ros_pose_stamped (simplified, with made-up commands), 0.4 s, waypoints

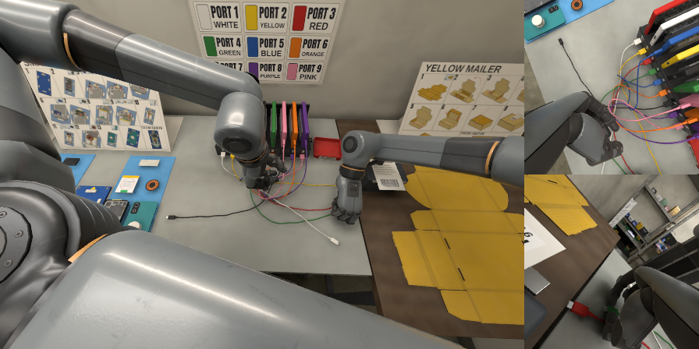R 404 -134 1, -8 14 -99, -95 -30 4, 1, tips 17 33 107, 25 56 109, 6 44 67, -13 40 59. L 385 70 160, 43 -64 -64, 28 -58 76, 16, tips 17 -31 124, 25 -63 125, 6 -63 124, -13 -40 67. Base. Head 18 58. Camera 116 22 577, 51 17 -84, 31 -95 0
right_pose: {position: {x: 0.4036, y: -0.1342, z: 0.0005}, orientation: {x: -0.802, y: 0.592, z: 0.073, w: 0.031}}
right_gripper: {position: 0.0006}
right_thumb: {thumb_x: 0.0170, thumb_y: 0.0327, thumb_z: 0.1073}
right_index: {index_x: 0.0247, index_y: 0.0556, index_z: 0.1090}
right_middle: {middle_x: 0.0056, middle_y: 0.0441, middle_z: 0.0672}
right_ring: {ring_x: -0.0133, ring_y: 0.0402, ring_z: 0.0591}
left_pose: {position: {x: 0.3855, y: 0.0702, z: 0.1599}, orientation: {x: 0.878, y: 0.223, z: 0.143, w: 0.399}}
left_gripper: {position: 0.0156}
left_thumb: {thumb_x: 0.0169, thumb_y: -0.0307, thumb_z: 0.1238}
left_index: {index_x: 0.0249, index_y: -0.0627, index_z: 0.1249}
left_middle: {middle_x: 0.0056, middle_y: -0.0629, middle_z: 0.1243}
left_ring: {ring_x: -0.0131, ring_y: -0.0404, ring_z: 0.0665}
base: {forward: 0.0000, left: 0.0000, turn_left: 0.000}
head: {pan: 0.318, tilt: 1.005}

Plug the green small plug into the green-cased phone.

right_pose: {position: {x: 0.4035, y: -0.1333, z: 0.0141}, orientation: {x: -0.802, y: 0.592, z: 0.074, w: 0.031}}
right_gripper: {position: 0.0005}
right_thumb: {thumb_x: 0.0191, thumb_y: 0.0440, thumb_z: 0.1024}
right_index: {index_x: 0.0238, index_y: 0.0452, index_z: 0.1029}
right_middle: {middle_x: 0.0056, middle_y: 0.0441, middle_z: 0.0646}
right_ring: {ring_x: -0.0133, ring_y: 0.0416, ring_z: 0.0572}
left_pose: {position: {x: 0.3857, y: 0.0701, z: 0.1598}, orientation: {x: 0.878, y: 0.223, z: 0.143, w: 0.399}}
left_gripper: {position: 0.0158}
left_thumb: {thumb_x: 0.0172, thumb_y: -0.0308, thumb_z: 0.1238}
left_index: {index_x: 0.0250, index_y: -0.0627, index_z: 0.1250}
left_middle: {middle_x: 0.0056, middle_y: -0.0621, middle_z: 0.1243}
left_ring: {ring_x: -0.0132, ring_y: -0.0404, ring_z: 0.0666}
head: {pan: 0.319, tilt: 1.005}
